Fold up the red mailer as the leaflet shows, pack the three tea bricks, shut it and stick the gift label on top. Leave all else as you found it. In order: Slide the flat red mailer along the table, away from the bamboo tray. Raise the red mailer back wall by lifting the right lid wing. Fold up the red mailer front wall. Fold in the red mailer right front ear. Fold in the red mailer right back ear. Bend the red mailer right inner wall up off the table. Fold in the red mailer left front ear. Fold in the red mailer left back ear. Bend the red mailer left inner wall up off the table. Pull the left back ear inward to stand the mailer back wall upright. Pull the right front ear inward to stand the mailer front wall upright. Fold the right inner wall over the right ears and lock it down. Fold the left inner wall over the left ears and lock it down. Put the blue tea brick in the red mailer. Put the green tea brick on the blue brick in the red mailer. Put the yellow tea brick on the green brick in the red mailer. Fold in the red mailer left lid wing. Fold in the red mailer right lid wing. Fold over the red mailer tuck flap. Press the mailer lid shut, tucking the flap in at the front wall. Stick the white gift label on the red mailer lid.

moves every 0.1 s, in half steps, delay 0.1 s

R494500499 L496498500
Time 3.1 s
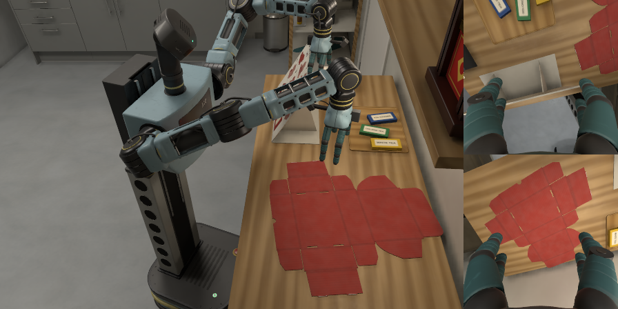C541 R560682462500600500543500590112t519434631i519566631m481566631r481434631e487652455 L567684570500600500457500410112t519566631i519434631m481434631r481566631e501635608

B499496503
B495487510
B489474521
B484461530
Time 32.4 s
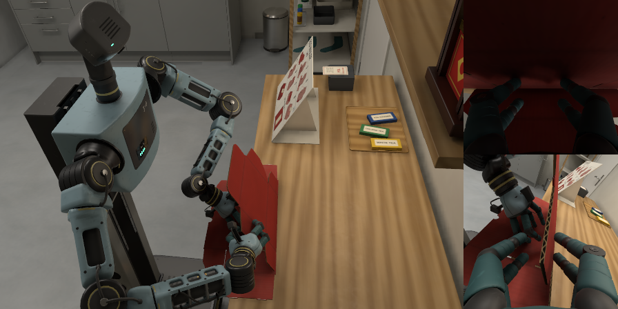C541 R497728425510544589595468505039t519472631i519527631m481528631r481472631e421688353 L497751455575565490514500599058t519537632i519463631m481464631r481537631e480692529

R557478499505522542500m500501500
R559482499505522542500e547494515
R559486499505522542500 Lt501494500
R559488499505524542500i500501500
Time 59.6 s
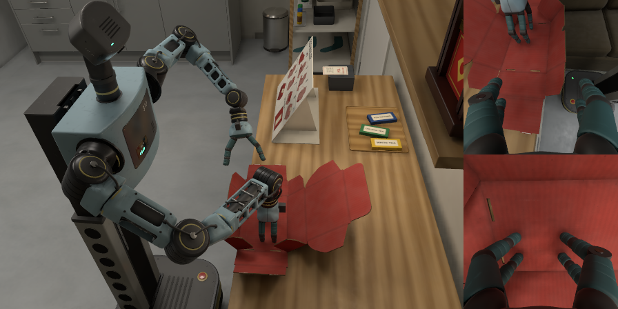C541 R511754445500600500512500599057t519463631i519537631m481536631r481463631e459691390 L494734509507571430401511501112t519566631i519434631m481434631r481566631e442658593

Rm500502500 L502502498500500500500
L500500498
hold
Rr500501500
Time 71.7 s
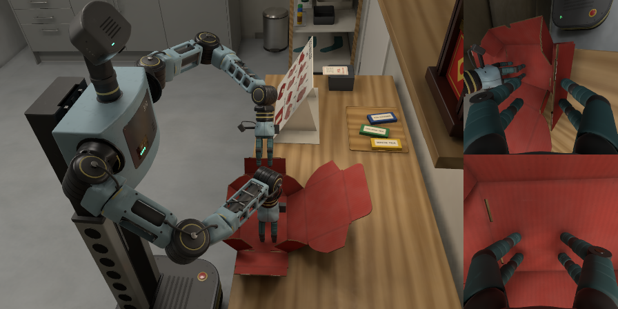C541 R511754445500600500512500599058t519463631i519537631m481536631r481463631e459691390 L511724492495582443508557582058t518537631i519463631m481463631r481538631e468660579

L496492474
L504508548r500499500
L511528606
Rr500500501 L512536624r500499500
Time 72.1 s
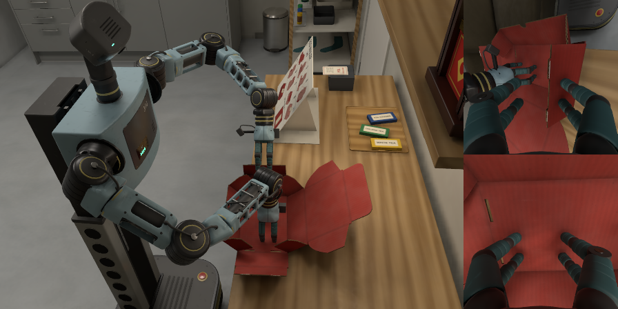C541 R511754445500600500512500599058t519463631i519538631m481537631r481464631e459690390 L511722490495582443508557582058t518537631i519463631m481463631r481537631e466660580

Rm500503500 L513528619
L511510606
Ri500499500r500499500 L509488578r500499500
Rr500500499 L504468548r500501500
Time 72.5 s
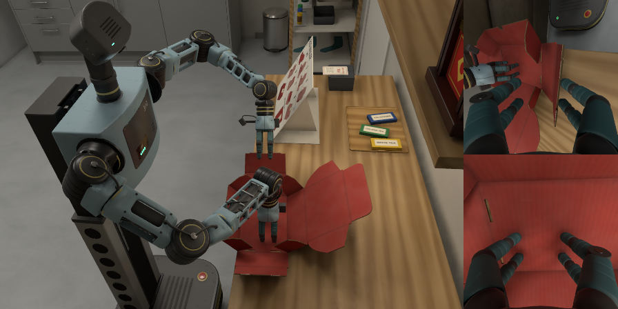C541 R511754445500600500512500599058t519463631i519537631m481537631r481463631e459690390 L513726509495582443508558581058t518537631i519463631m481463631r481537631e457659586

Rr500500499 L502446512r500501500
Rt500501500r500500501 L497434484
Ri500499500r500500501 L498446478
hold
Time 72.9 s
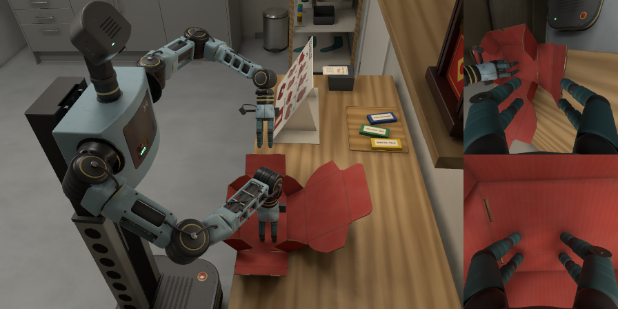C541 R511754445500600500512500599058t519463631i519537631m481537631r481463631e459690390 L513717512495582443508557582058t518537631i519463631m481463631r481537631e456657588

hold
hold
hold
R495476495 L500508478514500500500e524492488
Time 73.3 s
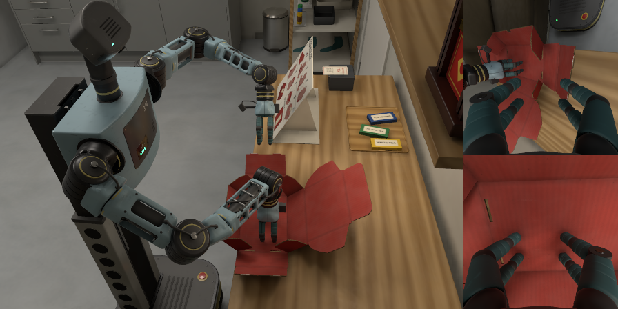C541 R511754445500600500512500599058t519463631i519537631m481537631r481463631e459691390 L513715511495582443508557581058t518537631i519463631m481463631r481537631e456657587

R493434493 L501514459528500497500e544492475
R492394491m500501501 L503516443540500496500
R488380488t500499500m500499500 L502516439542500495500
R477386471i500501500m500498500r500500499 L504516439542500495500
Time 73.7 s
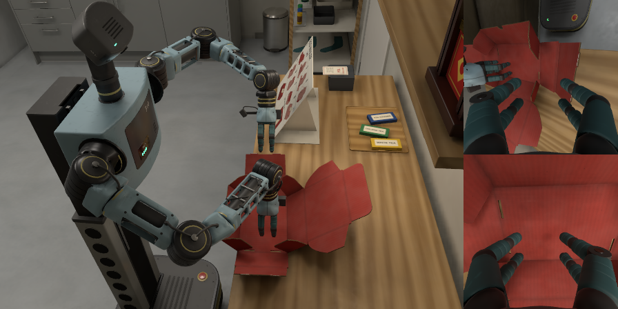C541 R510741444500600500512500599056t519464631i519536631m481539632r481463632e460687386 L514718504495591459509541591058t518537631i519463631m481463631r481537631e465656582

R466400453500498500500 L510516438542500495500
R452428429 L518518434543498493500
R443456412 L525520431543498493500
R443484412500498502500e449488421 L530528432539500494500
